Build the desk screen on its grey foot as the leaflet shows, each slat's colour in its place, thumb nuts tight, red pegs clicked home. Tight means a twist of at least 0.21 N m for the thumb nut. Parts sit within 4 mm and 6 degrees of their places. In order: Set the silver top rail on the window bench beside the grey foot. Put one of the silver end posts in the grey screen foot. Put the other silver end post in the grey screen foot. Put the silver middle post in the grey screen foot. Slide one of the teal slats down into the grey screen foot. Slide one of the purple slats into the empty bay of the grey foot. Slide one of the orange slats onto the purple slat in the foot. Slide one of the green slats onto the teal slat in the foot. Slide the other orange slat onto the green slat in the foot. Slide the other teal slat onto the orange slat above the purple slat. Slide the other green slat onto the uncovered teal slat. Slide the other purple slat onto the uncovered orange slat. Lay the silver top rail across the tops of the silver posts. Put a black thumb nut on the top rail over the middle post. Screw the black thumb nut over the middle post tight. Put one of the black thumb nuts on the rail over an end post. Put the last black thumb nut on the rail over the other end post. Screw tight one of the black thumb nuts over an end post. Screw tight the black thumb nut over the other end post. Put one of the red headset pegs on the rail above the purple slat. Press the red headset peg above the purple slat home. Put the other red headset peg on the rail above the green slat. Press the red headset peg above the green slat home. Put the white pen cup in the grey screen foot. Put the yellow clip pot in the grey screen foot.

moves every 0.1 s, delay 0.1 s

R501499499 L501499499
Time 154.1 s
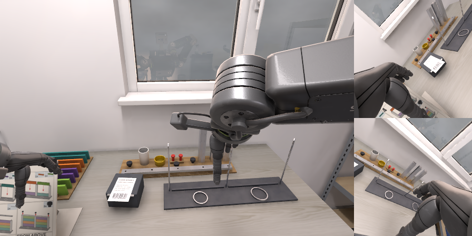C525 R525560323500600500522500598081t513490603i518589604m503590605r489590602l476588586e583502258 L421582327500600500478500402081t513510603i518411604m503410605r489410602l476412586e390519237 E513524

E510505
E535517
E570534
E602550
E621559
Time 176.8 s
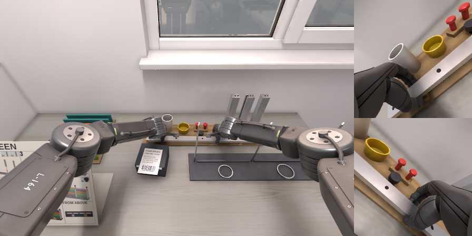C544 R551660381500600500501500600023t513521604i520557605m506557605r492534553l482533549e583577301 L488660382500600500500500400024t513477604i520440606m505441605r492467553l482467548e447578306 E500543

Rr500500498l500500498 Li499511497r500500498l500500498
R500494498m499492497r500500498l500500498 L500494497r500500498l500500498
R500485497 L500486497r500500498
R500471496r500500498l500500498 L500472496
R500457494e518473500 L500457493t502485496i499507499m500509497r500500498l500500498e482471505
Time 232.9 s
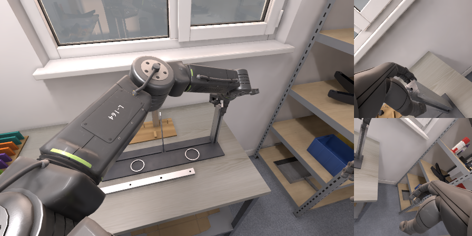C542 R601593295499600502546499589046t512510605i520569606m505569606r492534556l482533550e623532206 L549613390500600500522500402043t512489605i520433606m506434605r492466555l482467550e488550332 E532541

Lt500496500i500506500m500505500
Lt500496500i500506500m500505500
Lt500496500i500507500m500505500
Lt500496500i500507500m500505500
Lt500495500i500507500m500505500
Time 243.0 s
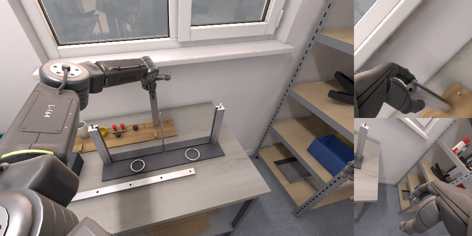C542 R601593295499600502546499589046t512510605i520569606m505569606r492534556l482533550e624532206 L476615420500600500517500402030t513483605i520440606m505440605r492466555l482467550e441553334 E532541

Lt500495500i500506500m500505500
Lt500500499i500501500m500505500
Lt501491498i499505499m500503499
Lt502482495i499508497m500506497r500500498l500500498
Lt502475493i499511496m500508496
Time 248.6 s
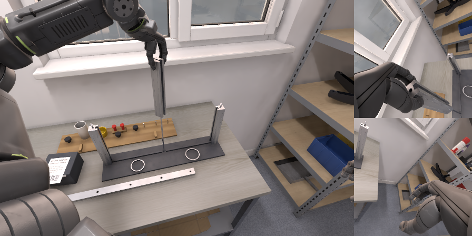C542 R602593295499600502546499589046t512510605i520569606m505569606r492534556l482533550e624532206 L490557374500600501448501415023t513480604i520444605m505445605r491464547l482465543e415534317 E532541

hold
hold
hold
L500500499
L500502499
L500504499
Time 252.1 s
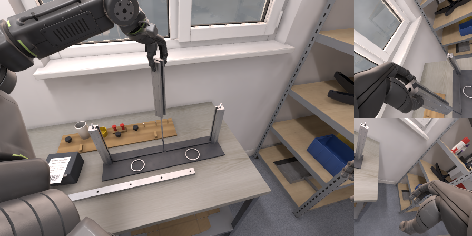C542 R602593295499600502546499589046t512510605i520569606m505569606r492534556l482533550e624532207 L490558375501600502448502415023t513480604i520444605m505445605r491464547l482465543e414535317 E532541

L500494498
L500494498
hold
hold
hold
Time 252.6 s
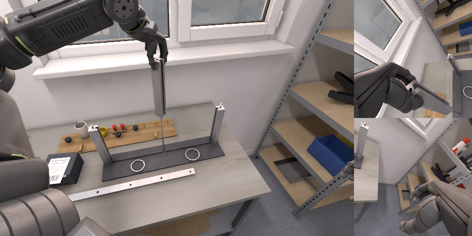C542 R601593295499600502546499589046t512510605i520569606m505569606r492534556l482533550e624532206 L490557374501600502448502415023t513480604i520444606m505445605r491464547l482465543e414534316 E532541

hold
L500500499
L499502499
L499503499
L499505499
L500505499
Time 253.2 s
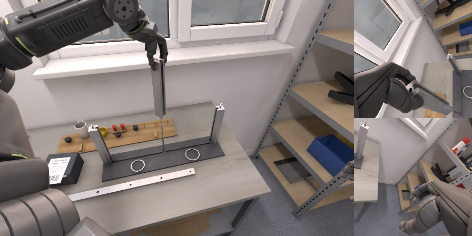C542 R601593295499600502546499589046t512510605i520569606m505569606r492534556l482533550e624532206 L490558374501600502448502415023t513480604i520444606m505445605r491464547l482465543e414535317 E532541

L500506499
L500506499
hold
hold
hold
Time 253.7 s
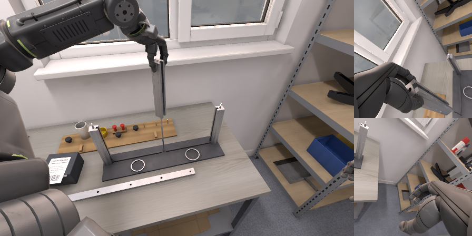C542 R602593295499600502546499589046t512510605i520569606m505569606r492534556l482533550e624532207 L490559375501600502447502415023t513480604i520444605m505445605r491464547l482465543e414535317 E532541

L499502500
L499498499500500500500
L499495498
L500494498501500500500
L500494497
L500495497
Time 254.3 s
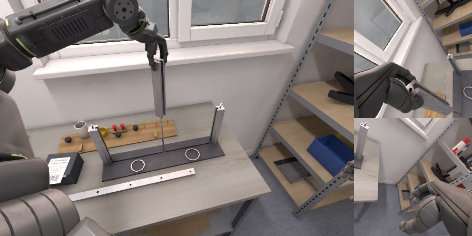C542 R602593295499600502546499589046t512510605i520569606m505569606r492534556l482533550e624532206 L490558374501600502448502415023t513480604i520444606m505444605r491464547l482465543e414535316 E532541

hold
hold
hold
L500501499
L500502499
L499504499
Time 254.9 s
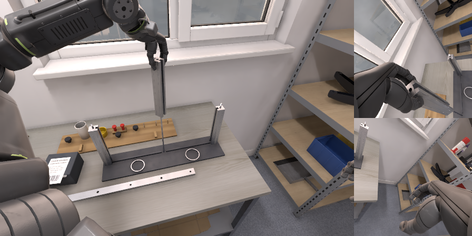C542 R602593295499600502546499589046t512510605i520569606m505569606r492534556l482533550e624532206 L490557374501600503448503415023t513480604i520444606m505444605r491464547l482465543e414535316 E532541

L499505499
L499506499
L500506499
L500506499
hold
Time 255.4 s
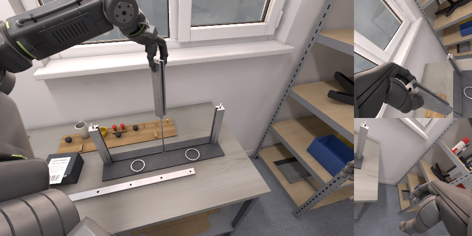C542 R602593295499600502546499589046t512510605i520569606m505569606r492534556l482533550e624532207 L490559374501600503448503415023t513480604i520444605m505445605r491464547l482465543e414536317 E532541

hold
hold
L499502500
L499498499
L499495499
L500494498
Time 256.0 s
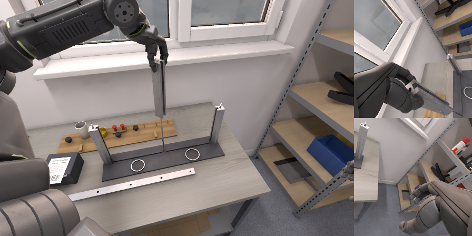C542 R602593295499600502546499589046t512510605i520569606m505569606r492534556l482533550e624532207 L490558374501600503448503415023t513480604i520444605m505445605r491464547l482465543e414536317 E532541

L500494498
hold
hold
hold
hold
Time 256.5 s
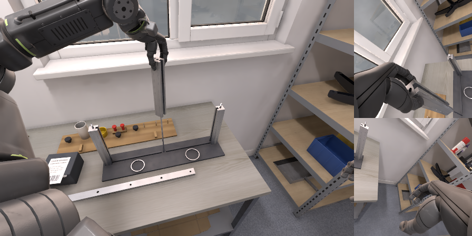C542 R601593295499600502546499589046t512510605i520569606m505569606r492534556l482533550e624532206 L490557374501600503447503415023t513480604i520444605m505445605r491464547l482465543e414535317 E532541

L500500499
L499501500
L499502500
L500502500
hold
L501501499
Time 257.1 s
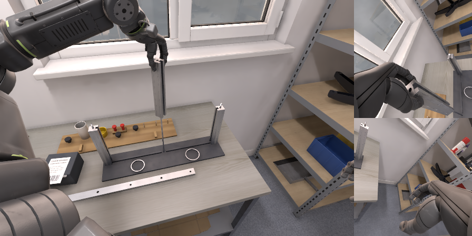C542 R601593295499600502546499589046t512510605i520569606m505569606r492534556l482533550e624532206 L490558374501600503448503415023t513480604i520444605m505444605r491464547l482465543e414535317 E532541

L500501498
L499501498
hold
L499502499
hold
L500503499
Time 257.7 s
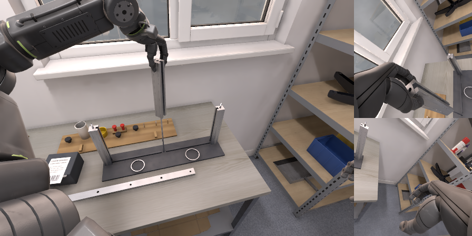C542 R602593295499600502546499589046t512510605i520569606m505569606r492534556l482533550e624532206 L490558374501600503448503415023t513480604i520444605m505445605r491464547l482465543e414536317 E532541

L500504498
L500506499
hold
hold
hold
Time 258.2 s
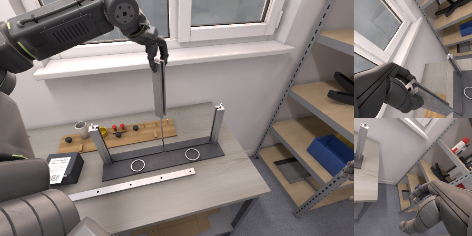C542 R602593295499600502546499589046t512510605i520569606m505569606r492534556l482533550e624532207 L490559375501600503447503415023t513480604i520444605m505445605r491464547l482465543e414536317 E532541

L499502499500500500500
L499499499
L499496499
L498495501500500499500
L497495501499500498500
L496495502
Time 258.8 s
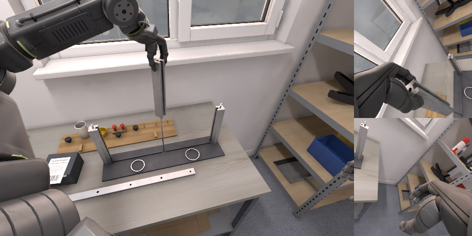C542 R602593295499600502546499589046t512510605i520569606m505569606r492534556l482533550e624532206 L490558374501600503448503415023t513480604i520444606m505444605r491464547l482465543e414536317 E532541

L497496501499500498500
hold
hold
hold
L500500498
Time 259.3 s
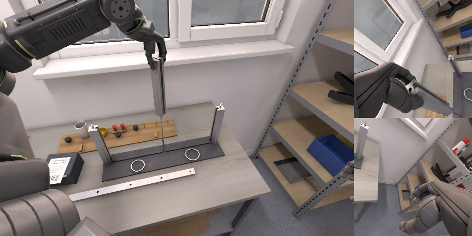C542 R602593295499600502546499589046t512510605i520569606m505569606r492534556l482533550e624532206 L489557375504600502448503415023t513480604i520444606m505444605r491464547l482465543e413536316 E532541

L500501498
L500502498
L500502498
L500502498
L500501498
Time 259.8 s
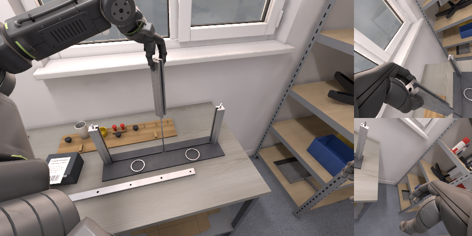C542 R602593295499600502546499589046t512510605i520569606m505569606r492534556l482533550e624532206 L489558375503600502448503415023t513480604i520444606m505444605r491464547l482465543e413537316 E532541

L500501498e501496499
L500501498
L500502498
hold
L500503499
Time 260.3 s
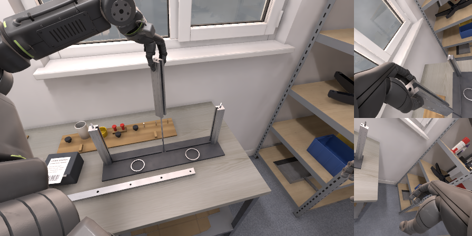C542 R602593295499600502546499589046t512510605i520569606m505569606r492534556l482533550e624532206 L489558375503600502448503415023t513480604i520444606m505444605r491464547l482465543e413536316 E532541

L500502500
L500501499
L500501498
L500501498
hold
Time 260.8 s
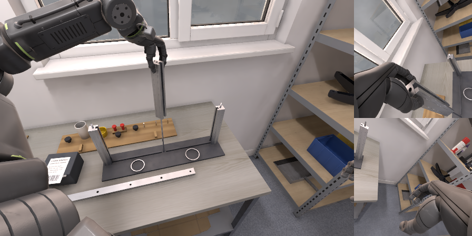C542 R601593295499600502546499589046t512510605i520569606m505569606r492534556l482533550e624532206 L489560375504600502448503415023t513480604i520444606m505444605r491464547l482465543e413536316 E532541

hold
hold
hold
L500507498500496500500
L500517498500491500500
L499532498500484500500
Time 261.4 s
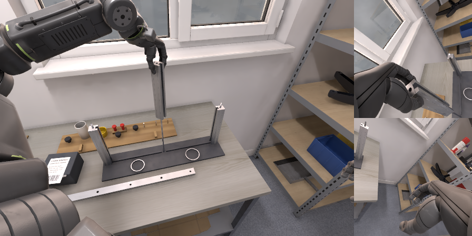C542 R601593295499600502546499589046t512510605i520569606m505569606r492534556l482533550e624532206 L489561375503600502449503414023t513480604i520444606m505444605r491464547l482465543e413536316 E532541

L499542499500479500500
L499550499500475500500
L500554499500474500500
L500556498500474500500e513502511
L500556498501475500500e517500513
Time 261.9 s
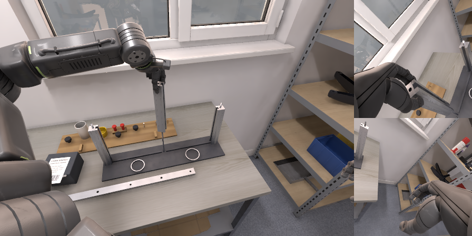C542 R602593295499600502546499589046t512510605i520569606m505569606r492534556l482533550e624532206 L489581375503600502479503402023t513480604i520444606m505444605r491464547l482465543e413540318 E532541

L500556498501476500500
L500555499501477500500
L500551498500478500500
L500545499500481500500
L500537498500487500500
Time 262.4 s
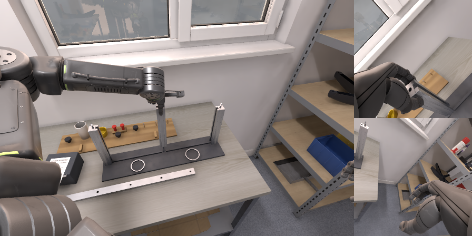C542 R601593295499600502546499589046t512510605i520569606m505569606r492534556l482533550e624532206 L489604375501600503513503401023t513480604i520444606m505444605r491464547l482465543e421541323 E532541

L500528499
L500521498e507504505
L500514498e507502504
L500508499e503501502
Le501501501
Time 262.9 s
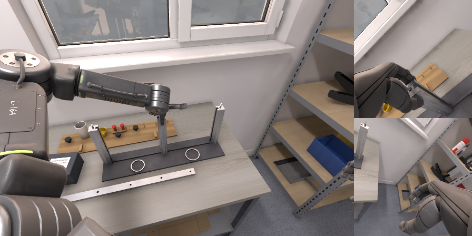C542 R601593295499600502546499589046t512510605i520569606m505569606r492534556l482533550e624532206 L489615375501600504521504402023t513480604i520444606m505444605r491464547l482465543e426544327 E532541

hold
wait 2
L500501499t501489498i500506499m499505498
Lt500499500i500500501m500501500
Lt500501500i500499500m500499500
Lt500501500i499498500m500498500
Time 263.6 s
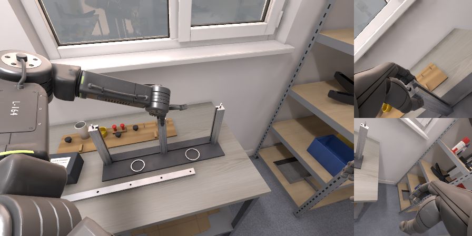C542 R602593295499600502546499589046t512510605i520569606m505569606r492534556l482533550e624532206 L489616375501600504521504402025t512481605i520443606m505444605r491464547l482465543e426544327 E532541

Lt500502500i500498499m500498500
L499499499t500503500i500497500m500497500
L499491498t500507500i500492500m500492500r500502502l500501502
L500482498t500508500i500490500m500490500r500501502
L500468498r500502505l501502505e494490495
